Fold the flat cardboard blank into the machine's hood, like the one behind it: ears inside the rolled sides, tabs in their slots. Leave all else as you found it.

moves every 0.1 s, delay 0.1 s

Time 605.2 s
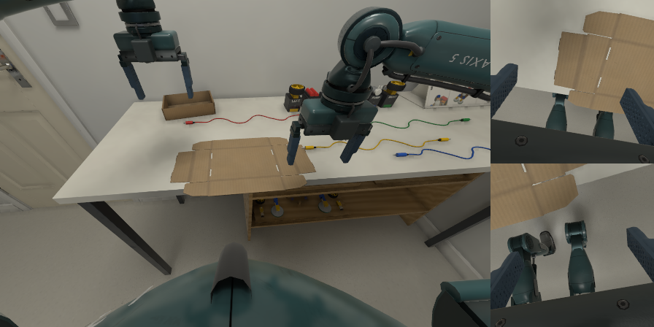C544 R540567316500600500600500505110e609523289 L451549355499600499600501505110e413506292

hold
B501497501
B505490505
B510482509
B514476511
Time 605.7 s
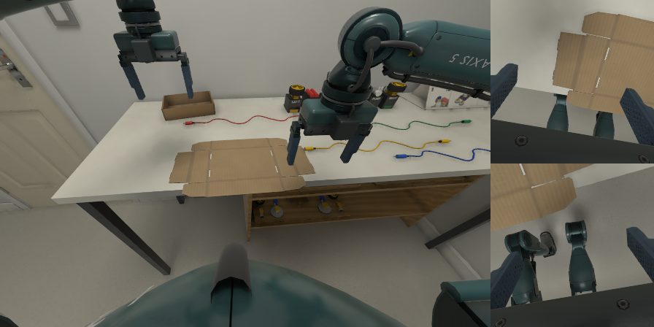C544 R540566316500600501600500505110e609523289 L451548355500600499600500505110e412506292

B514475512
B512477511
B509484508
B504493504
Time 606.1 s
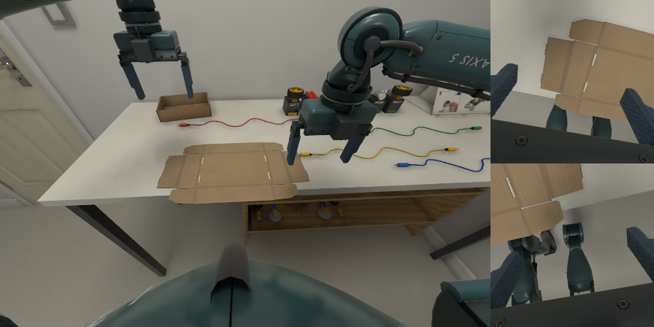C544 R540567316500600500600500505110e608523288 L451549355499600499600501505110e412506292

hold
hold
hold
hold
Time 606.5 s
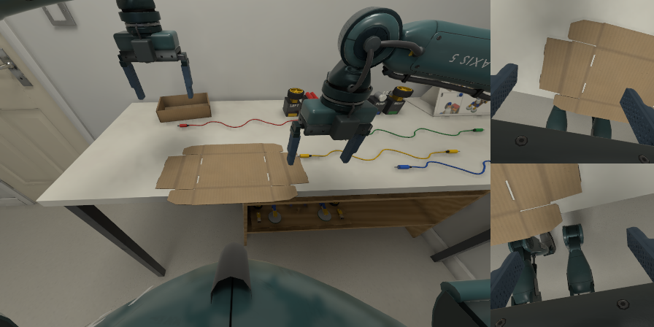C544 R540566316500600500600500505110e610523290 L451548355500600499600501505110e413506292

hold
hold
R494500505500500500490 L504502500500508500475
R488501511 L507505501500516500500
R484502514 L507508502500519500500
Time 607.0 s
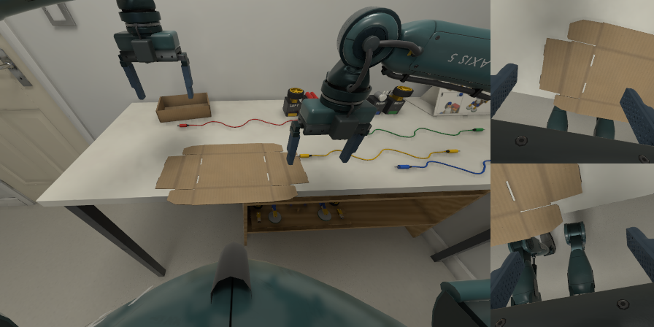C544 R539566317500600501600500505105e608522290 L452549355500600499600501501107e413506292

R484503515 L507509501500519500500
R483503515 L507510501500519500500
R483504516 L506511501500519499500
R483505516 L505511501500519499500e501504503
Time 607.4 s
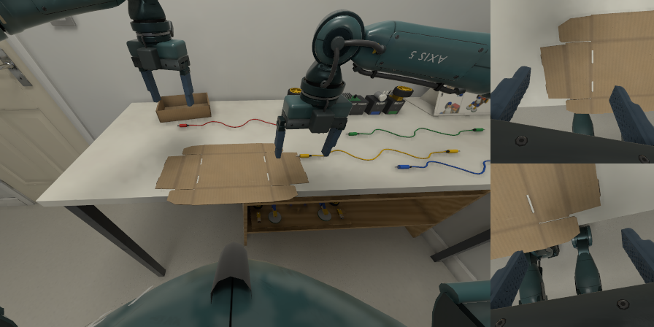C544 R532567324500600500600500505100e601522296 L455553355499600499596500472085e414509294

R483505515 L505512501500519500500
R484506515 L505511500500519500500
R484507515 L505511501500518500500
R484508515500501500500 L504512501500518500500
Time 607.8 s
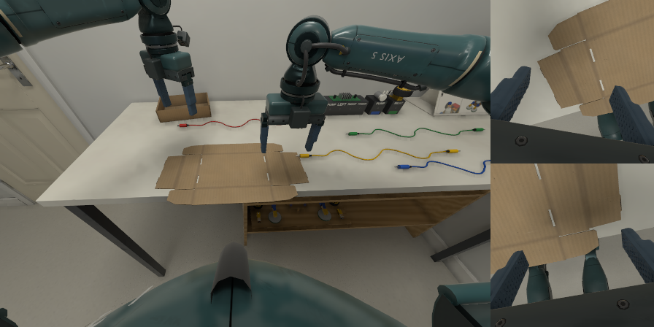C544 R526569330500600500600500505100e593523301 L457557356500600499586500448085e414511295

R484509514 L504512500500519500500
R485511514 L504511500500519499500
R486512513 L504512501499518499500e501505502
R489512510 L503512501500518500500
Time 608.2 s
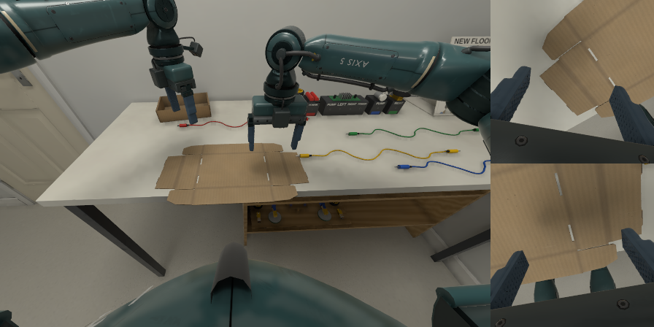C544 R518574337500600500600500504100e586524305 L459563356500600499565499424085e414515297

R492510507 L503512501500519500500
R496506504 L503512500500519500500
L503512500500519500500
L503512500500519500500
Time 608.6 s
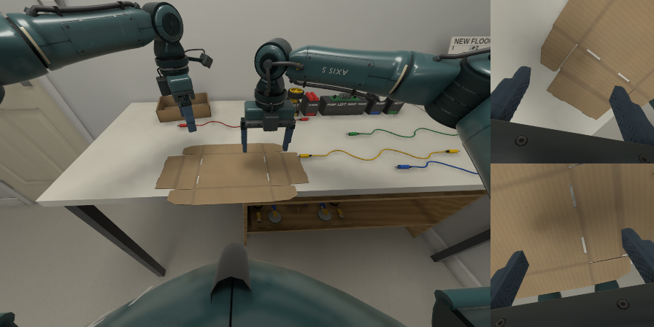C544 R514578340500600500600500504100e582527307 L461568356500600498541498409085e414518298

L503511501500518500500
L502510500500518500500
L501508500500517500500e501503502
L501504500500511500500e500501500
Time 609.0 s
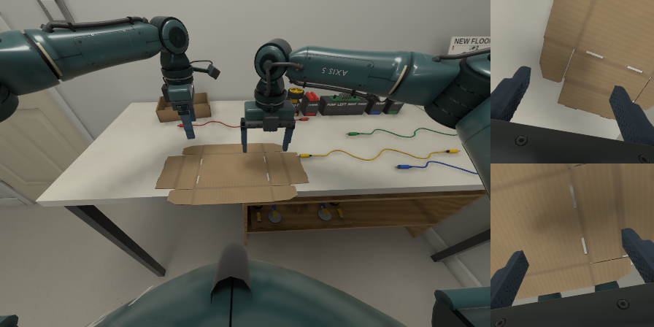C544 R514578340500600500600500504100e582527307 L462573356500600498513498401085e414521299

Le501499500
L500500500
hold
R500501500 L502501501
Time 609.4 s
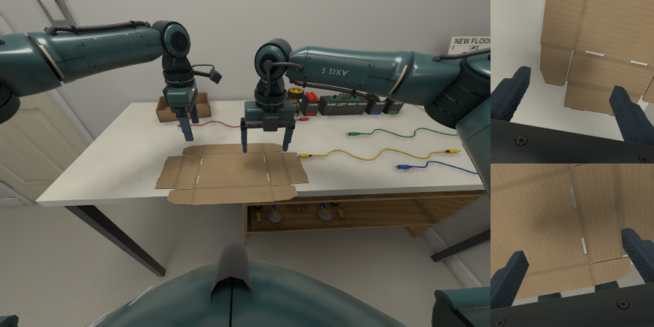C544 R514578340500600500600500504100e582527307 L462574356500600498504498400085e414521299

R500507500 L511506503
R500514500e499502501 L522513505
R500518500 L528519506
R499519500 L529523506
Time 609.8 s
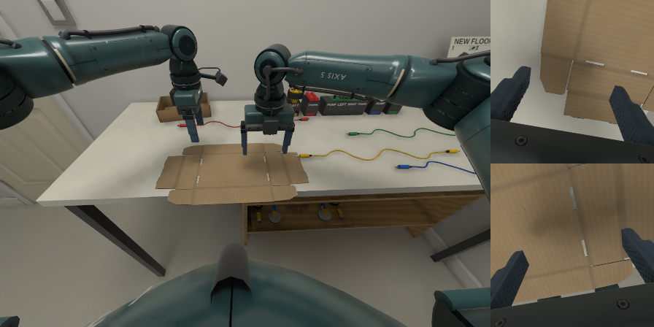C544 R514581340500600500600500504100e582527308 L467577357500600497504497400085e418522301

R500521500 L527526505
R500521500 L523528505
R500517500 L515527503e513513505
R500514500 L508524501e507510503
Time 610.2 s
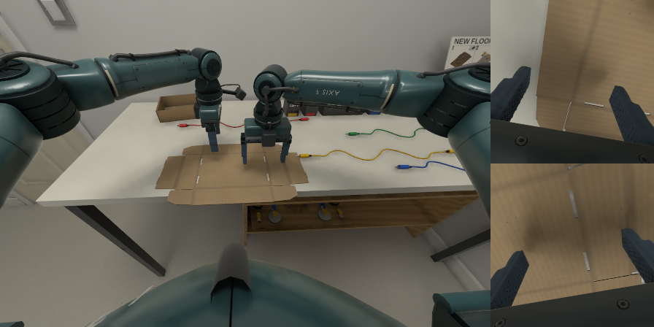C544 R514590340500600500600500504100e582531308 L479588360499600497504497400085e428529305

R500510500 L503517501e503506501
R500507499 L500510501
R500506499 L499506500
R500505500 L500504500
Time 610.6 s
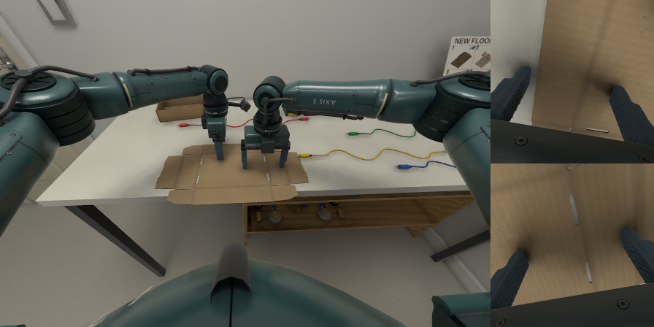C544 R514594340500600500600500504100e582533308 L481596360500600498504498400085e430532306

R500504500 L500503500
hold
hold
L500503500
L500504500
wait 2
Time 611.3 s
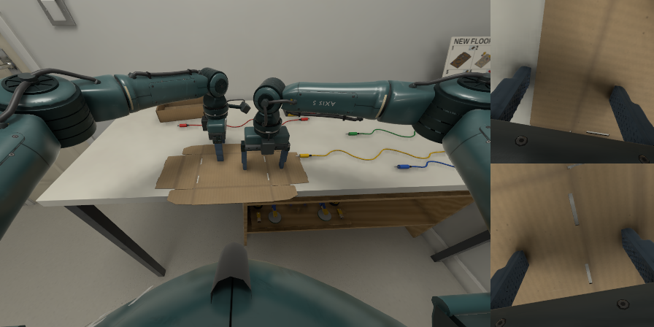C544 R514595340500600500600500504100e582534309 L481597360500600498504498400085e430532306

R500509500500500499500 L500504495
R500514500 L500503491
L500500492
R500515500499500498500 L501498497
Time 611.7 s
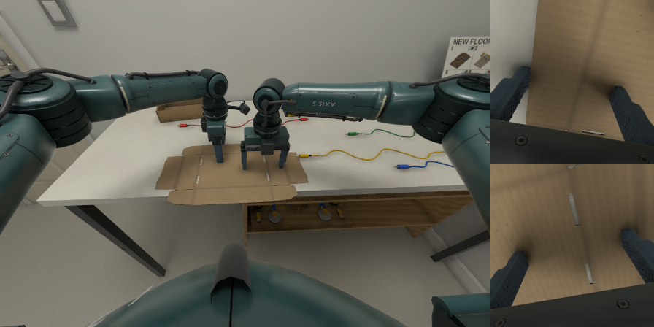C544 R514595341500600501600500505100e582534309 L480597359500600498504498400086e429532306

L501498502
L501500505
L500503506
L500506502
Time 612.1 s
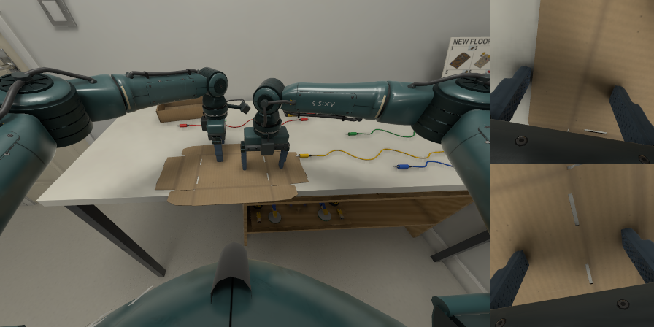C544 R514595341500600501600500505100e582534309 L480596359500600498504498400085e429532307

L500505496
L500503492
L500502493
L501500495
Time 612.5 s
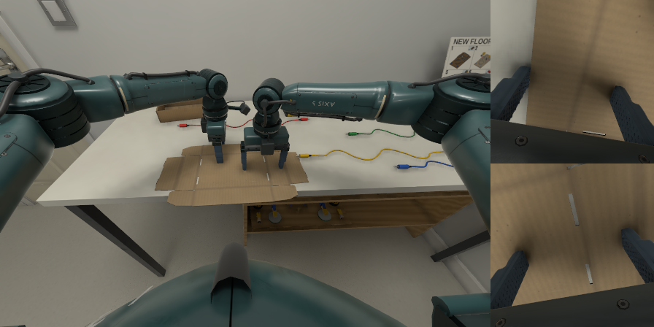C544 R514595340500600501600500505100e582534309 L480597358500600499504499400086e428532306

L501497496
L501492496
L502487494
L502483492
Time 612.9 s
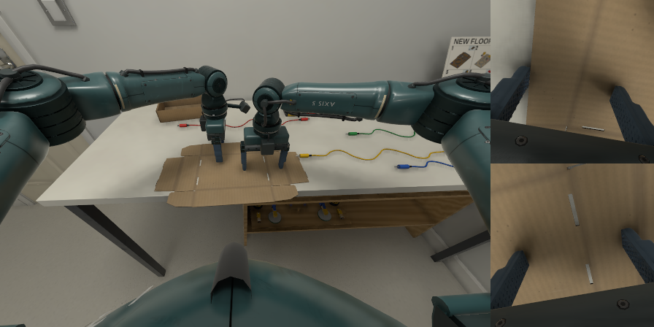C544 R514595340500600500600500506100e582534309 L480595357499600499504499400086e427531306

L502482486e493486496
L502482481e490485495
L502487476e488487494
L502493474
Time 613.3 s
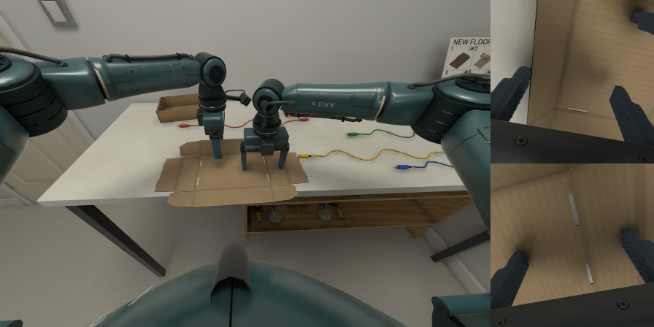C544 R514595341500600501600500506100e582534309 L481586351499600499504499400085e424526304

L502501473
L502507474
L501511478
L501513484
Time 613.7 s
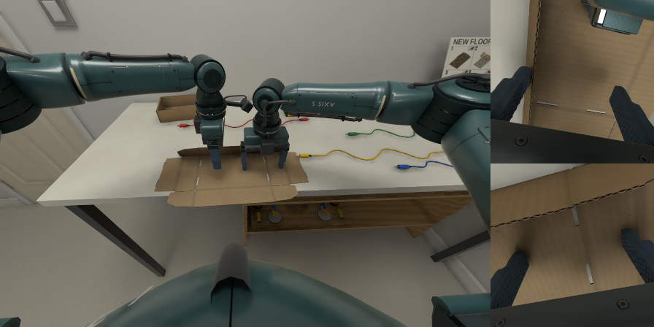C544 R514595341500600501600500506100e582534309 L481586340500600499504499400085e418523302

L500512491
hold
L499495510
L498484521
